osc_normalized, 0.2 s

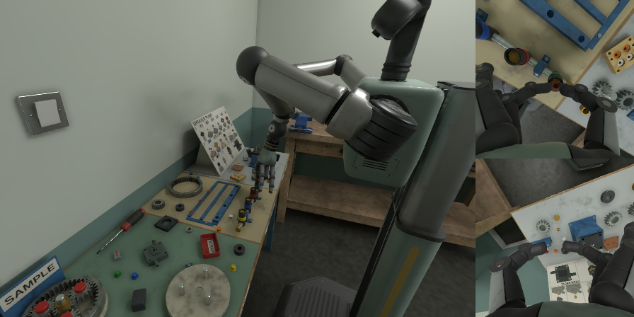R 471 -362 175, 0 -1 -100, 8 100 -1, 22, tips 0 -21 129, 23 102 129, 0 19 130, -23 102 129. L 432 7 72, 20 18 -96, 65 -76 -1, 11, tips 0 16 128, 23 -94 135, 0 -12 130, -23 -95 135. Base. Camera 120 790 553, 43 -80 -42, -88 -48 3

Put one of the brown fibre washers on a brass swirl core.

[0.000, 0.000, 0.000, 0.000, 0.000, 0.000, 0.65, 0.000, 0.000, 0.000, 0.000, 0.000, 0.000, 0.000, 0.000, 0.000, 0.000, 0.000, 0.000, 0.000, 0.000, 0.000, 0.000, 0.000, 0.000, 0.87, 0.000, 0.000, 0.000, 0.000, 0.000, 0.000, 0.000, 0.000, 0.000, 0.000, 0.000, 0.000, 0.000, 0.000, 0.000]
